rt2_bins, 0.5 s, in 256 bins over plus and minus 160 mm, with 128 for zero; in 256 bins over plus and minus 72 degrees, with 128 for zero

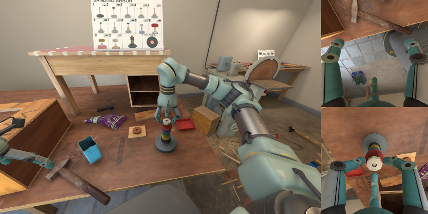R 470 -243 954, 0 0 -100, 83 56 0, 45, tips 0 -31 145, 26 15 145, -26 15 145. L 399 269 985, 0 0 -100, 0 -100 0, 142, tips 0 82 147, 71 -41 147, -71 -41 147. Base. Head -25 33. Camera 107 -37 1301, 76 -35 -55, -42 -91 0

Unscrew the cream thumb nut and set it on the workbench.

0 128 128 125 128 128 129 216 128 136 126 120 124 126 136 124 126 128 128 128 128 128 128 0 128 128 128 128 128 128 128 128 128 128 128 128 128 128
